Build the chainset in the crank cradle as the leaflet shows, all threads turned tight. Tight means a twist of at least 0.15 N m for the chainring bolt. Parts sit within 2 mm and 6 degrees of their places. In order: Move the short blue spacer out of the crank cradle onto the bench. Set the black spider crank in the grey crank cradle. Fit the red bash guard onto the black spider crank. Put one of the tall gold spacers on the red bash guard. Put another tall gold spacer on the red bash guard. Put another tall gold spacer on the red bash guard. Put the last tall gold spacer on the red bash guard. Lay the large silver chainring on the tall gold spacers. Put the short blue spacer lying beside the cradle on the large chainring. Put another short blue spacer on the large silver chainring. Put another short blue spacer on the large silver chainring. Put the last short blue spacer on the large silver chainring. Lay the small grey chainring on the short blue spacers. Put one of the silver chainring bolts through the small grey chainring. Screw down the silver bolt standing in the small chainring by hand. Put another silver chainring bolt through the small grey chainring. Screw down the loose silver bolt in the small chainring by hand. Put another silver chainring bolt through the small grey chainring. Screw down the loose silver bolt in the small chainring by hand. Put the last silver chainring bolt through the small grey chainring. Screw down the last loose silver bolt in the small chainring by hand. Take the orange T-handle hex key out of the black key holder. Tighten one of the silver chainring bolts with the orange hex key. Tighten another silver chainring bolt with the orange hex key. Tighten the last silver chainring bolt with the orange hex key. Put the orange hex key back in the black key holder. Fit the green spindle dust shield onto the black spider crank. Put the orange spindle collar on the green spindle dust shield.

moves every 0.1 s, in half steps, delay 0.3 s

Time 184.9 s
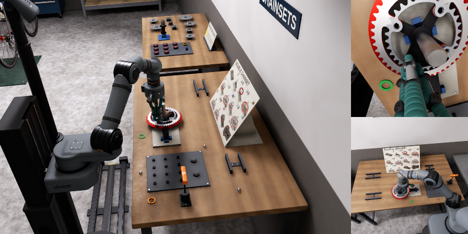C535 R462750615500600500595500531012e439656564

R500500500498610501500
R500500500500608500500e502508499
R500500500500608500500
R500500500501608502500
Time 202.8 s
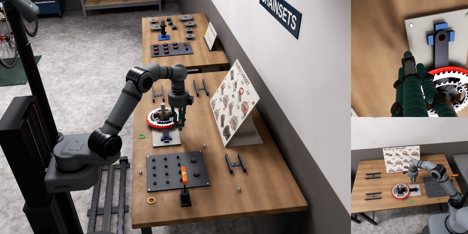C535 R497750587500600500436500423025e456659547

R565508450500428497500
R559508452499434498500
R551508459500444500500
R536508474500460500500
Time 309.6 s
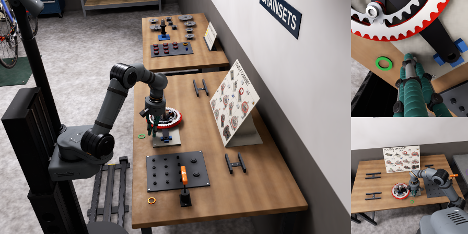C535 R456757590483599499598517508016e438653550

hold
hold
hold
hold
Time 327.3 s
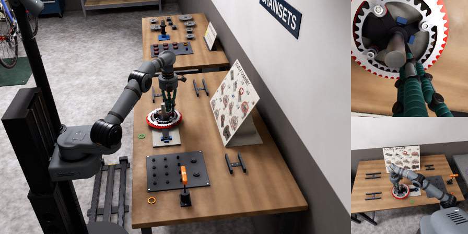C535 R479750635500600500403500524019e449677584

R499500498500390500500
R500500500500390500500e500494500
R501500502500390500500
R502500499500390500500
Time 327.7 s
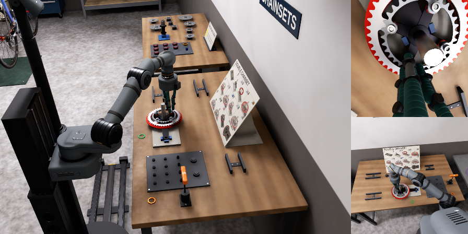C535 R479750634500600500417500444019e449673584

R500500500500390500500
R500500500502390499500
R500500500502390499500
R499498498500390500500
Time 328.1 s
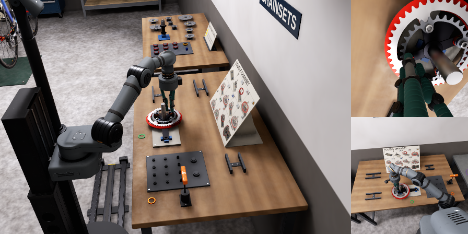C535 R479750635500600500498500400019e449671585

R500500500500390500500e501498502
R500500500500390500500
R500500500499390498500
R500500500499390498500
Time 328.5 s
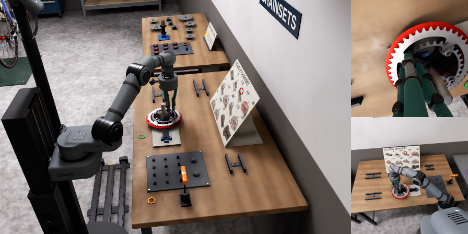C535 R479750634500600500565500424019e449669584

R500500500500390500500
R500500500500390500500
R500500500500390500500e499502498
R498500501500390500500
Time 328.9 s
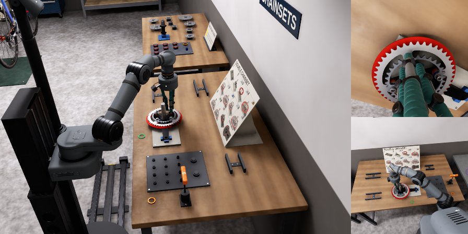C535 R479750634500600500600500509019e448667585

R500500500500390500500
R500500500500388500500
R500500500502388499500
R500500500502390499500
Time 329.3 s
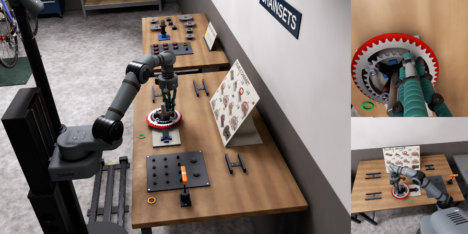C535 R479750634500600500568500573019e448667585

R500500500500398500500
R500500500499436498500
hold
R500500500500498500500
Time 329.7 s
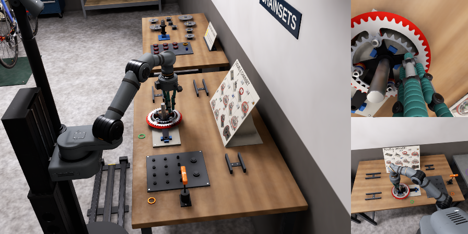C535 R479750634500600500491500600019e448665586

R502500499
hold
R500500500500500500490
hold
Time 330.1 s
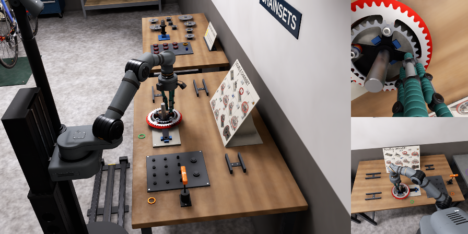C535 R479750634500600500473500596019e448665586

hold
hold
hold
R500500500500500500496
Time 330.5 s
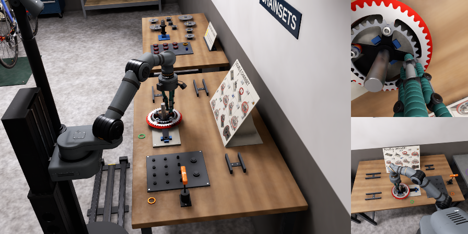C535 R479750635500600500473500596013e448665586

R500500500500506500500
R502500499500526500500
R502500499500552500500
R502500499500580500500e502508496
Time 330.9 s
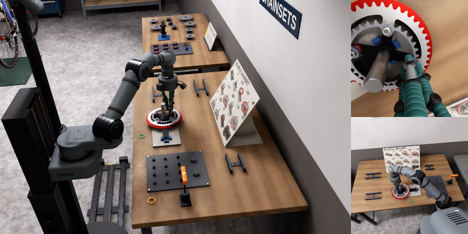C535 R479750635500600500474500597013e448665586

R502500499500600500500
R502500499500608500500
R502500499500610500500
R502500499500610500500
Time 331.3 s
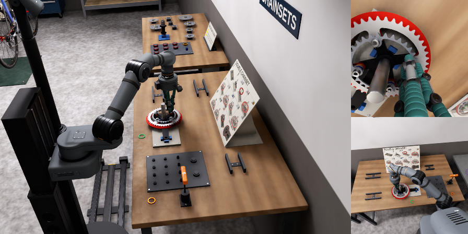C535 R479751635500600500530500595013e448666585

R502500499501610502500e504510499
R502500499500610503500
R502500499500610500500
R502500499500610500500
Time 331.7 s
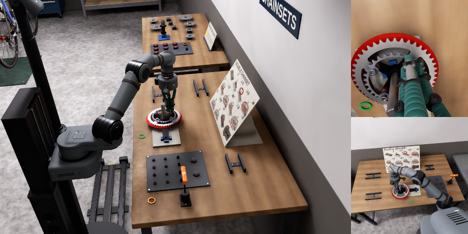C535 R479751635500600500595500531013e448667585

R502500499500610500500
R502500499500610500500e502512499
R502500499500610500500
R502500499501610502500
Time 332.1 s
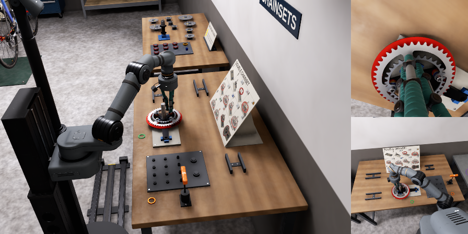C535 R479751635500600500592500460013e448668585

R502500499501612502500
R502500499500612500500
R500500500498610501500e500514497
R500500500498610501500
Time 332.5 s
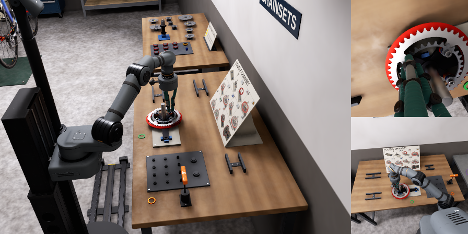C535 R479751635500600500531500405013e449670584

R502500499500610500500
R500500500500610500500
R500500500500610500500
R500500500500610500500e501516502
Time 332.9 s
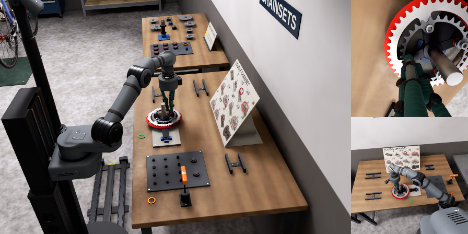C535 R479751635500600500450500414013e449673584

R502498499498610501500
R502498499500610500500
R502498499500610500500
R500498500500610500500e503518503
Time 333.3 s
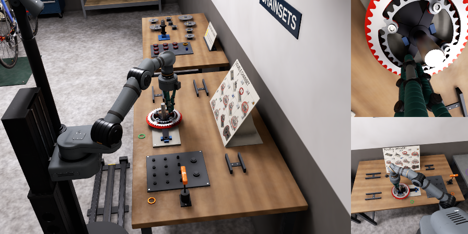C535 R479751635500600500402500480013e449676584

R500500500500602500510
R502498499500564500506
hold
hold
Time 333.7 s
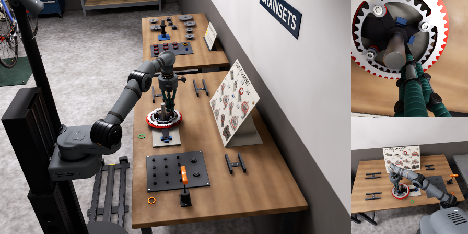C535 R479751635500600500419500558013e449679584

R498502501500496500500
R498502501500474500500
R498500501500446500500
R498500501500420500500
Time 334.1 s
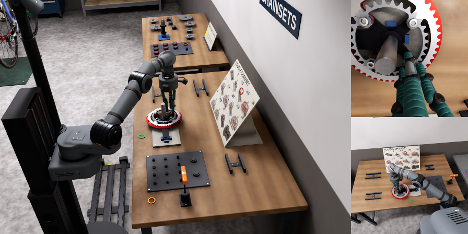C535 R480751634500600500422500563019e449679584

R497500500500400500500
R500500500500392500500
R502500499500390500500
R500500500500390500500e497492497
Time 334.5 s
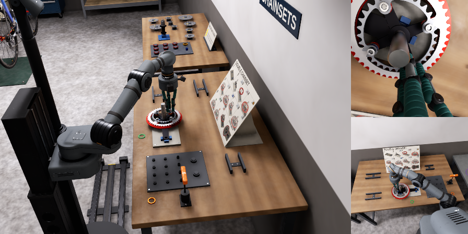C535 R479751634500600500400500503019e449676584

R501498502502390499500
R500500500502390499500
R500500500500390500500
R500500500500390500500
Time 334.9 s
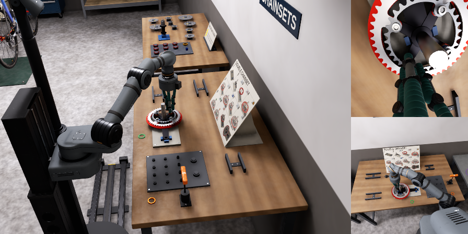C535 R480751634500600500424500435019e449674584

R500500500500390500500
R500500500500390500500
R500500500502390499500e500496500
R500500500502390499500
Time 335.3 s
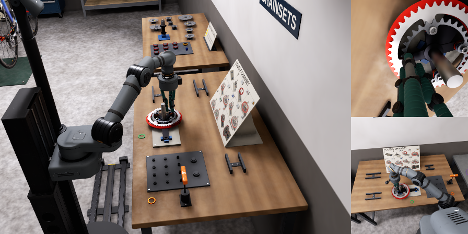C535 R479751634500600500497500400019e449671584

R502500499500388500500
R500500500499390498500
R500500500499390498500
R500498500500390500500
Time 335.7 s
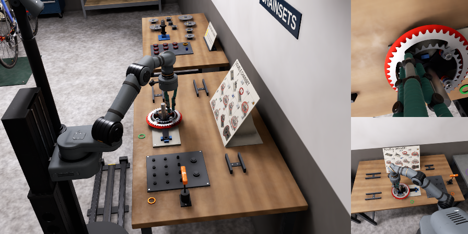C535 R480751634500600500580500440019e449669585

R500500500500390500500e500500500
R500502500500390500500
R500500500500390500500
R500500500500390500500
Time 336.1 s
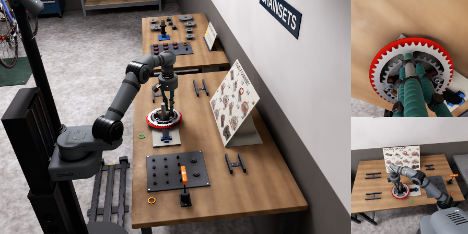C535 R480751635500600500600500509019e448668585

R498500501500390500500
R500500500502390499500
R500500500502390499500
R500500500499390498500
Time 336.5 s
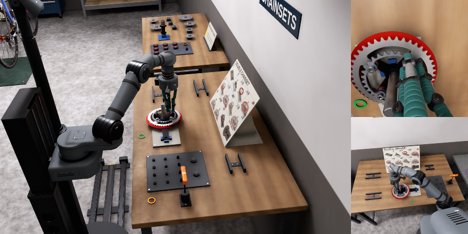C535 R479751635500600500560500580019e448667585

R500500500499396498500e498502501
R500500500500436500500
R500500497500478500500
hold
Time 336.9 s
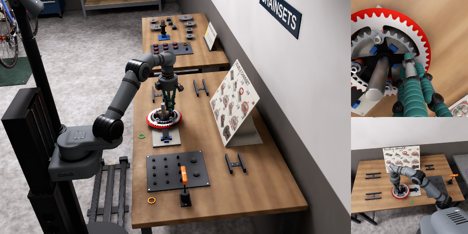C535 R479751635500600500482500598019e448666586

hold
R500500500500502500491
hold
hold
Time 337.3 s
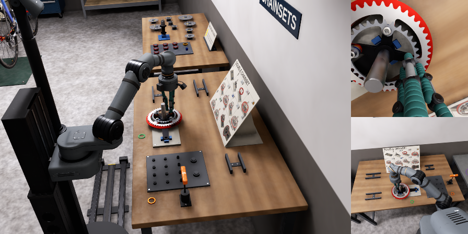C535 R479751634500600500473500596019e448666586

hold
R500500500500504500500
R500500500500526500496
R500500500500552500500
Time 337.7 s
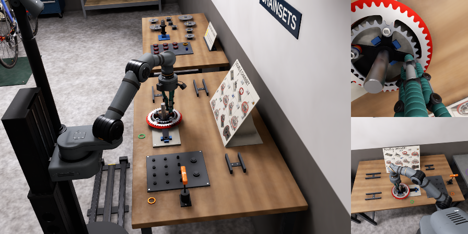C535 R479751635500600500474500596013e448666586

R500500500500580500500
R500500500500602500500
R500500500500610500500
R500500500498612501500e502510499
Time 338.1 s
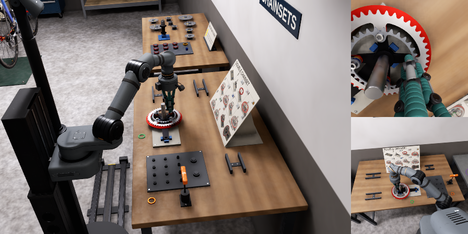C535 R479751635500600500511500599012e448666585

R500500500500614503500
R502500499501612502500
R500500500500612500500
R500500500500612500500
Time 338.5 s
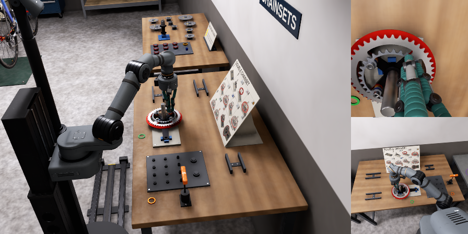C535 R479751635500600500582500557012e448667585

R500500500500612500500e500508497
R500498500500612500500
R502500499501612502500
R502500499501612502500e503508495
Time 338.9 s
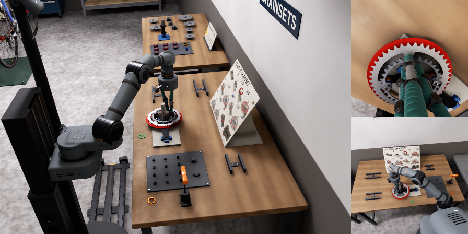C535 R479751635500600500597500476012e448668585

R500498500500612500500
R500500500500612500500
R500500500500612500500e502514499
R500500500500612500500
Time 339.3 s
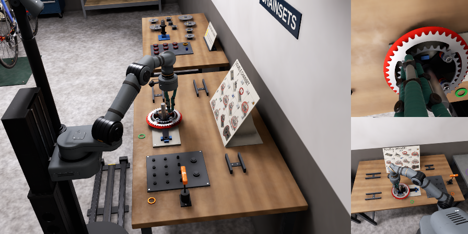C535 R479751635500600500546500411012e448670585

R500500500500614500500
R500500500501612502500
R500500500500612500500
R500498500500612500500e501516502
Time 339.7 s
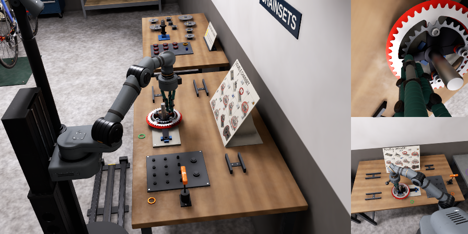C535 R479751635500600500462500407012e449672584

R500498500500612500500
R500498500500612500500
R500498500501612502500
R500498500501612502500
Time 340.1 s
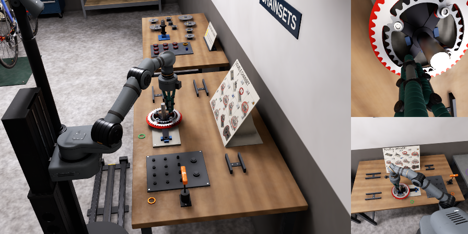C535 R479751635500600500403500478012e449675584

R500498500498612501500e503520503
R500498500498604501510
R502500499500566500507
R500500500500522500500
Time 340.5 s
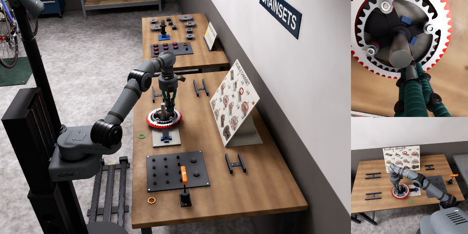C535 R479751635500600500413500550012e449678584

hold
hold
hold
hold
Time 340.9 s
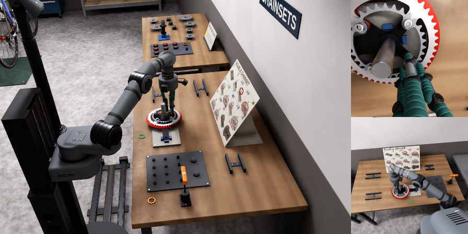C535 R479751635500600500432500573019e449680584

R502492499
R500484500
R500480500
R500484500
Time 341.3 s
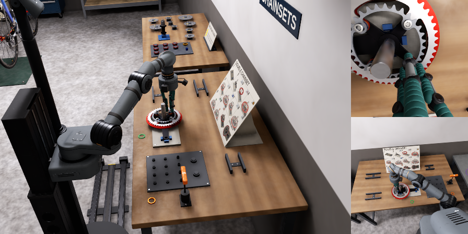C535 R480750635500600500431500573019e449679584

R500490500
hold
hold
hold
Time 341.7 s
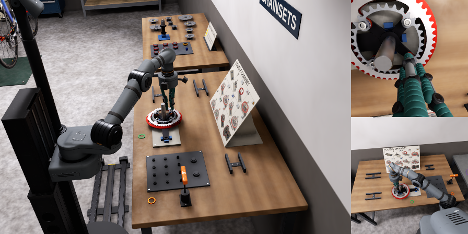C535 R479747635500600500431500573020e449677584

Re499490498
Re498472501
Re497462503
Re494462500
R500500500e494460502
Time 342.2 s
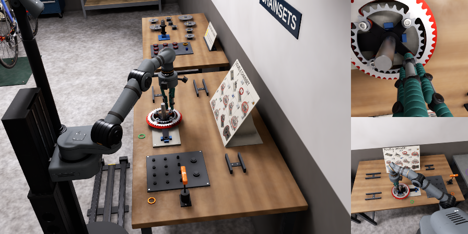C535 R479747635500600500431500573019e449674584

Re494460505
R500500500e494464508
Re492466509
Re491468511
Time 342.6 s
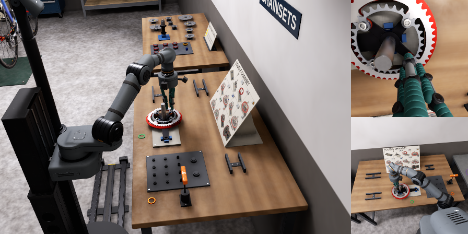C535 R479747634500600500431500573019e448666585

Re490472513
Re489474515
R500500500e487478516
Re486480517
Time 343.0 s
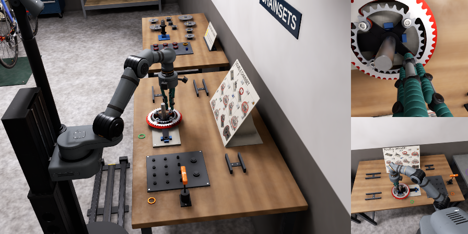C535 R479747635500600500431500573019e446659587

Re486484517
Re483488517
Re483490517
hold
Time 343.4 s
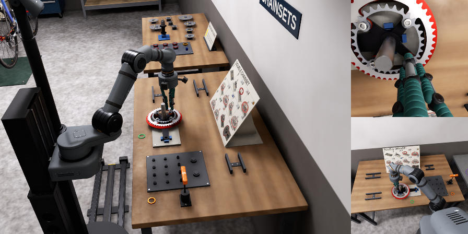C535 R479747635500600500431500573019e444655591

hold
hold
R500482500
R500460500
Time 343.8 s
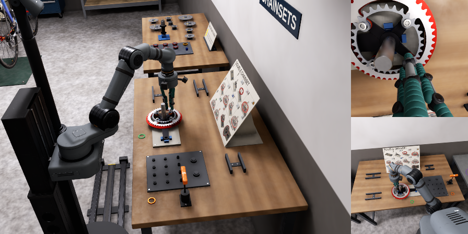C535 R479747635500600500431500572019e442653593

R500436494
R501426483500496500521
R504440449500474500500
R507466413500448500500
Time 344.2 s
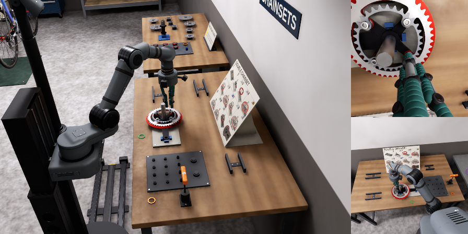C535 R479739634500600500431500572019e440651592

R510482389500434500500
R511488377500430500500
R509490376498430501500
R511492375497428500500
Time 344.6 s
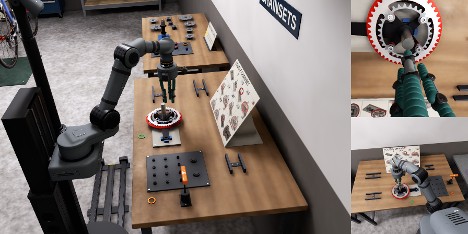C535 R481730621501600501414500552038e438644577

R511492375497428500500
R511492375498428501500
R511490375498428501500
R511490375498428501500
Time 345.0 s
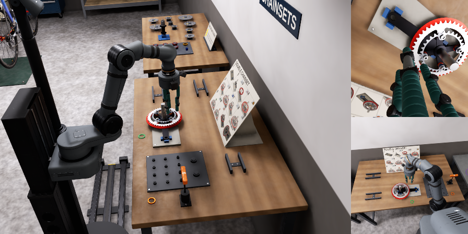C535 R483727593501600500400501500040e435638558

R511492377498430501500
R511492377498428501500
R511490375499428498500
R511490375499428498500
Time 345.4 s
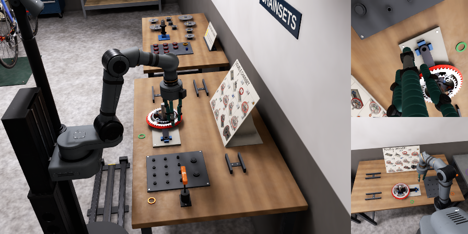C535 R486725565500600501415500448040e432636541

R511492375497428500500
R512492376498428501500
R512490376498428501500
R512490376499428498500
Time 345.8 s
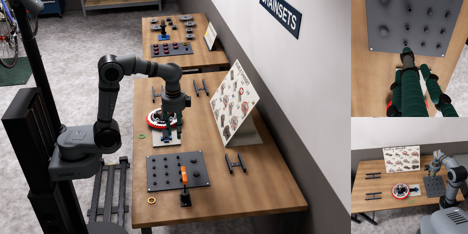C535 R488723538501600501454501411040e431636526

R511492377499428498500
R511492377499428498500
R512492385497434500500
R509492400497442500500
